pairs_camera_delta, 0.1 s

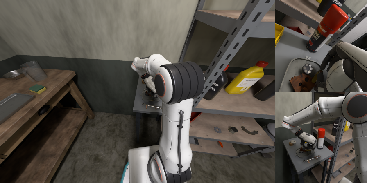R 135 32 769, 0 70 71, 89 33 -32, 3, tips 24 49 155, 26 85 157, 9 62 105, -14 57 93, -30 56 84. Base. Camera 616, 0 -71 -70

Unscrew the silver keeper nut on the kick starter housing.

position x=+0 y=+0 z=+0 rotation rx=-0.1 ry=-0.2 rz=-0.2 grip=-1 thumb thumb_x=+0 thumb_y=+2 thumb_z=+0 index index_x=+0 index_y=-2 index_z=+0 middle middle_x=+0 middle_y=+0 middle_z=+0 ring ring_x=+0 ring_y=+0 ring_z=-1 little little_x=+0 little_y=+0 little_z=+0 | base forward=+0 left=+0 turn_left=+0.0
